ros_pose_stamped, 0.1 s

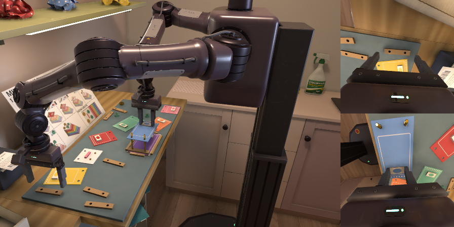R 367 -24 92, 0 0 -100, 100 -3 0, 39. L 572 349 58, 0 0 -100, 100 5 0, 100. Base. Camera 68 868 615, 20 -87 -46, -97 -23 2
right_pose: {position: {x: 0.3667, y: -0.0244, z: 0.0922}, orientation: {x: 0.716, y: 0.698, z: 0.000, w: 0.002}}
right_gripper: {position: 0.0387}
left_pose: {position: {x: 0.5722, y: 0.3491, z: 0.0579}, orientation: {x: -0.689, y: -0.725, z: 0.000, w: 0.000}}
left_gripper: {position: 0.1002}
base: {forward: 0.0000, left: 0.0000, turn_left: 0.000}

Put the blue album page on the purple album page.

right_pose: {position: {x: 0.3669, y: -0.0247, z: 0.0714}, orientation: {x: 0.716, y: 0.698, z: 0.000, w: 0.002}}
right_gripper: {position: 0.0282}
left_pose: {position: {x: 0.5722, y: 0.3495, z: 0.0427}, orientation: {x: -0.689, y: -0.724, z: 0.000, w: 0.001}}
base: {forward: 0.0000, left: 0.0001, turn_left: 0.000}
